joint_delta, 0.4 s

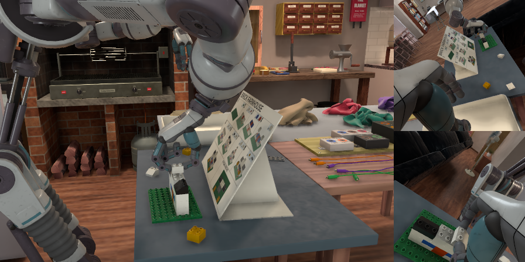R joints 103 68 -119 129 104 -77 -111, 317 -288 874, 0 -1 -100, -97 25 0, 14, tips 25 34 133, 27 80 136, 9 56 79. L joints 80 68 -55 109 112 -78 -52, 581 297 1107, 0 0 -100, -1 100 0, 46, tips 21 -25 153, 33 -91 155, 9 -91 154. Torso joints 514. Base. Camera -4 -1130 1224, 40 88 -26, 91 -42 -2

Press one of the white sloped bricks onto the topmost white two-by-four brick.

R495492498495495501520486t501511496i502485493m500500500 L500500500500500500500499t500500500m500500500 B500500500
